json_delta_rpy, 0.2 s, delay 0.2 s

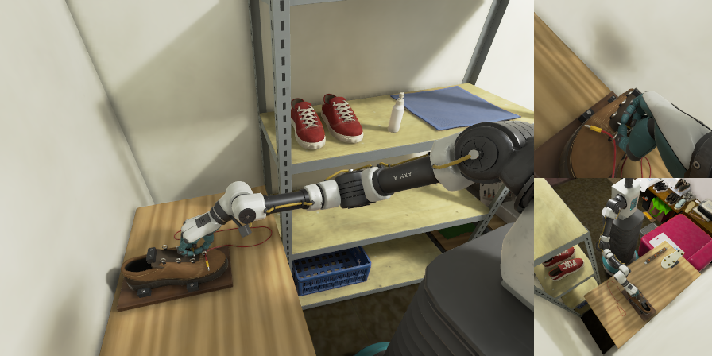R 560 -507 86, 37 -3 -93, 93 8 37, 0, tips 18 38 106, 19 53 108, 6 44 67, -10 40 59, -21 40 54. Base. Camera 501 34 734, -26 -74 -62, -93 37 -6

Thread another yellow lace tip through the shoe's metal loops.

{"arm": {"position": {"x": -0.7, "y": 4.7, "z": -2.1}, "rotation": {"roll": 0.0, "pitch": -0.8, "yaw": 6.7}, "middle": {"middle_x": 0.0, "middle_y": -0.8, "middle_z": 1.3}, "ring": {"ring_x": 0.1, "ring_y": 0.2, "ring_z": 1.1}, "little": {"little_x": -0.6, "little_y": 0.3, "little_z": 1.0}}}
